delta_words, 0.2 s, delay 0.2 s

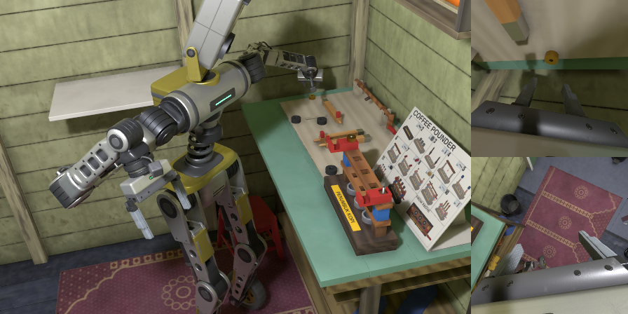R -206 740 854, 33 91 -26, -62 0 -78, 110. L 277 1075 2132, 13 76 63, -98 0 20, 49. Base. Camera 1162, -4 57 82, 100 7 0

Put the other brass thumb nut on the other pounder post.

R right 0 tipaway 0 L right 5 down 20 tipnear 1 B500500500
